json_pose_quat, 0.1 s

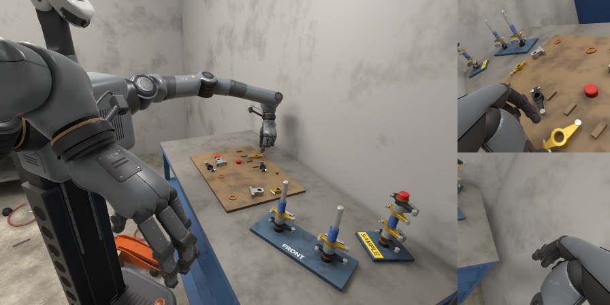R 548 -258 331, 0 0 -100, 100 0 0, 96, tips 17 -13 122, 29 106 123, 6 107 125, -18 107 121. L 421 645 70, -12 -5 -99, -57 82 3, 23, tips 17 -19 123, 26 -73 125, 6 -44 75, -13 -40 66. Base. Camera 744 -440 586, -38 81 -44, 90 44 3
{"right": {"position": [0.548, -0.258, 0.331], "rotation": [0.000, -0.707, -0.707, 0.000], "gripper": 0.096, "thumb": [0.017, -0.013, 0.122], "index": [0.029, 0.106, 0.123], "middle": [0.006, 0.107, 0.125], "ring": [-0.018, 0.107, 0.121]}, "left": {"position": [0.421, 0.645, 0.070], "rotation": [0.065, 0.297, -0.953, 0.006], "gripper": 0.023, "thumb": [0.017, -0.019, 0.123], "index": [0.026, -0.073, 0.125], "middle": [0.006, -0.044, 0.075], "ring": [-0.013, -0.040, 0.066]}, "base": [0.000, 0.000, 0.000]}

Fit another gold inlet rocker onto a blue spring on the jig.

{"left": {"position": [0.408, 0.638, 0.052], "rotation": [0.065, 0.293, -0.954, 0.006], "ring": [-0.013, -0.040, 0.067]}}
